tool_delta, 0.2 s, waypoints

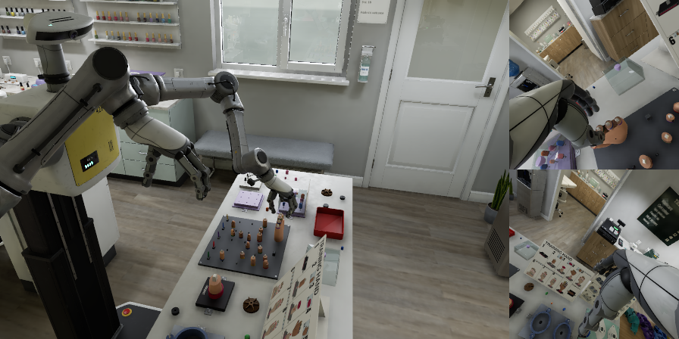R -155 378 609, 0 100 0, 97 0 -24, 104, tips 9 -10 133, 25 112 135, 7 113 135, -11 113 131. L 111 818 1117, 0 100 0, -97 0 23, 39, tips 14 -23 134, 25 -79 136, 7 -79 135, -11 -44 72. Base. Camera 951, 1 49 87, 100 -1 0

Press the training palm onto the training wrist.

R500500500500500500500 L501500500500500500499t500500500i501501500m501500500r500500500 B500500500
